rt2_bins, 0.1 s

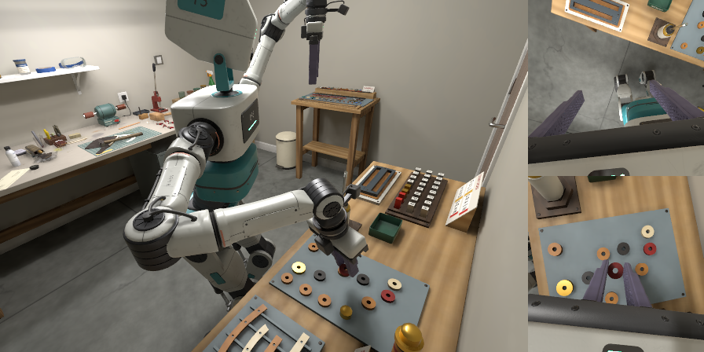R 460 -337 77, 27 26 -93, 71 -70 0, 29. L 336 160 439, 0 0 -100, 0 -100 0, 128. Base. Camera 389 -832 604, -22 85 -49, 97 22 -5

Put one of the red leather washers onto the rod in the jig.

0 128 141 140 128 128 131 218 128 128 128 128 128 128 0 128 128 128
